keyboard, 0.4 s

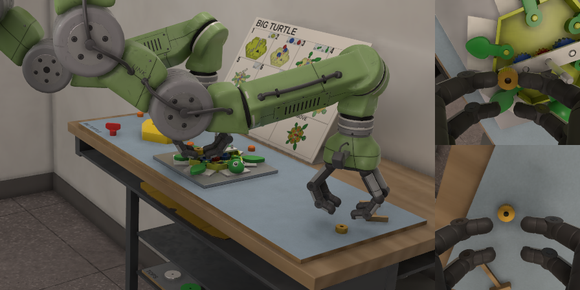R 248 486 1122, 0 100 0, -90 0 44, 27, tips 18 -21 130, 18 21 131, -18 22 131, -18 -21 131. L -13 479 1366, 0 100 0, 98 0 21, 17, tips 18 16 131, 18 -17 131, -18 -15 130, -18 15 130. Base. Camera 522, 2 31 95, 100 -5 0

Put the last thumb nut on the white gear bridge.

L> a6 w1 e19 x17 thumb 0 -7 -5 index 0 9 -6 middle 0 9 -6 ring 0 -9 -6
